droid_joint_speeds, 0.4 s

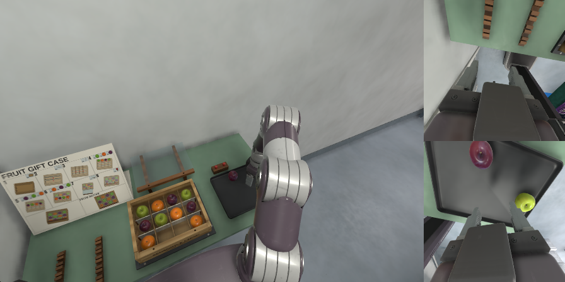R joints 34 44 28 86 2 22 -63, 400 -415 100, 0 1 -100, 46 -89 -1, 65. L joints 50 10 46 108 -1 15 -49, 244 407 169, 0 0 -100, 0 -100 0, 70. Torso joints 808. Base. Camera 16 -32 884, 63 -28 -72, -40 -92 0

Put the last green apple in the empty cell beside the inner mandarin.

[0.29, 0.44, -0.28, -0.59, 0.00, 0.42, -0.04, 0.30, 0.00, 0.00, 0.00, 0.00, 0.00, 0.00, 0.00, 0.26, 0.000, 0.000, 0.000, 0.000]
